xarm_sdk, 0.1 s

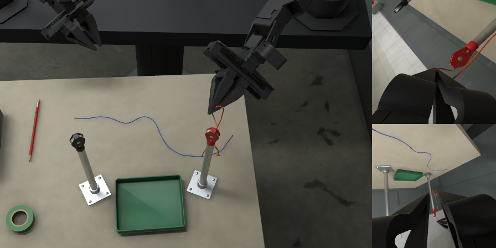R 327 -144 183, 56 68 -48, -79 61 -5, 14. L 580 112 340, 82 -54 -21, 37 76 -53, 0. Camera 1031 22 1178, -45 4 -89, 1 100 4
right.set_servo_cartesian([327.4, -143.5, 183.5, -173.8, 61.4, -122.4])
right.set_gripper_position(176)
left.set_servo_cartesian([580.0, 112.4, 339.8, -111.2, 55.3, -141.2])
left.set_gripper_position(0)

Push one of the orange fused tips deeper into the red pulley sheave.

right.set_servo_cartesian([327.5, -143.3, 183.4, -173.8, 61.3, -122.4])
left.set_servo_cartesian([580.0, 117.9, 339.5, -106.9, 49.2, -137.0])
